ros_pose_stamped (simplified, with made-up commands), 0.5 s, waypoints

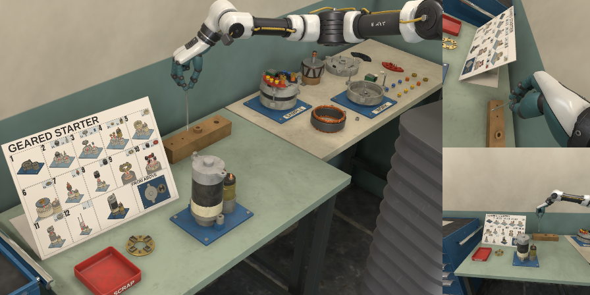R 458 -635 267, 0 1 -100, 97 -25 0, 2, tips 15 37 124, 24 54 126, 6 55 125, -10 41 60, -22 40 54. Base. Camera 1203 754 1107, -44 -70 -56, -86 50 5
pose: {position: {x: 0.4576, y: -0.6345, z: 0.2673}, orientation: {x: -0.789, y: -0.614, z: -0.001, w: 0.003}}
gripper: {position: 0.0024}
thumb: {thumb_x: 0.0151, thumb_y: 0.0374, thumb_z: 0.1243}
index: {index_x: 0.0237, index_y: 0.0544, index_z: 0.1260}
middle: {middle_x: 0.0061, middle_y: 0.0551, middle_z: 0.1252}
ring: {ring_x: -0.0101, ring_y: 0.0414, ring_z: 0.0596}
little: {little_x: -0.0216, little_y: 0.0404, little_z: 0.0539}
base: {forward: 0.0000, left: 0.0000, turn_left: 0.000}

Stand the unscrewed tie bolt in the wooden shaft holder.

pose: {position: {x: 0.4433, y: -0.6841, z: 0.2438}, orientation: {x: -0.818, y: -0.575, z: -0.001, w: 0.003}}
gripper: {position: 0.0001}
thumb: {thumb_x: 0.0151, thumb_y: 0.0414, thumb_z: 0.1233}
index: {index_x: 0.0229, index_y: 0.0505, index_z: 0.1244}
middle: {middle_x: 0.0060, middle_y: 0.0526, middle_z: 0.1245}
ring: {ring_x: -0.0105, ring_y: 0.0419, ring_z: 0.0595}
little: {little_x: -0.0206, little_y: 0.0404, little_z: 0.0548}
base: {forward: -0.0001, left: 0.0001, turn_left: 0.000}
